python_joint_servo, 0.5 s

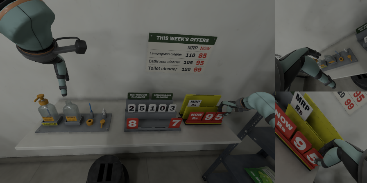R joints -23 72 45 77 100 -74 9, 318 -731 87, 4 -3 -100, 93 -35 4, 13, tips 12 27 104, 18 52 105, 3 52 105. L joints 135 46 -91 93 -113 93 -132, 498 9 338, 0 0 -100, -100 0 0, 81, tips 13 10 103, 18 -89 104, 3 -90 105. Torso joints 245. Base. Camera 140 -46 507, 74 -42 -53, -46 -88 6
right.servo_j([-0.399, 1.257, 0.788, 1.352, 1.751, -1.286, 0.152])
right.gripper.move(0.013)
right.move_thumb(0.012, 0.027, 0.104)
right.move_index(0.018, 0.052, 0.105)
right.move_middle(0.003, 0.052, 0.105)
left.servo_j([2.358, 0.809, -1.583, 1.625, -1.969, 1.630, -2.312])
left.gripper.move(0.081)
left.move_thumb(0.013, 0.010, 0.103)
left.move_index(0.018, -0.089, 0.104)
left.move_middle(0.003, -0.090, 0.105)
torso.move(0.245)
base.move(0.000, 0.000, 0.000)

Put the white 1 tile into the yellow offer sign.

right.servo_j([-0.520, 1.279, 0.911, 1.501, 1.786, -1.364, 0.306])
right.gripper.move(0.020)
right.move_thumb(0.013, 0.023, 0.104)
right.move_index(0.018, 0.056, 0.105)
right.move_middle(0.004, 0.056, 0.105)
